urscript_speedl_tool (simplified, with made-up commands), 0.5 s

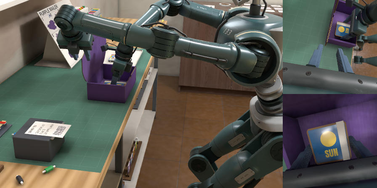R -95 576 1377, -27 96 3, 15 1 99, 90. L -199 408 1229, 10 79 60, 99 -2 -15, 35. Base. Camera 615, 1 41 91, 100 -3 0

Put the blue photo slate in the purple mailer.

right: speedl(in_tool([-0.007, 0.000, 0.028, 0.00, 0.00, 0.00]), a=5)
right: rq_move(22)
left: speedl(in_tool([0.000, 0.000, 0.000, 0.00, 0.00, 0.00]), a=5)
left: rq_move(174)
set_base([0.000, 0.000, 0.000])
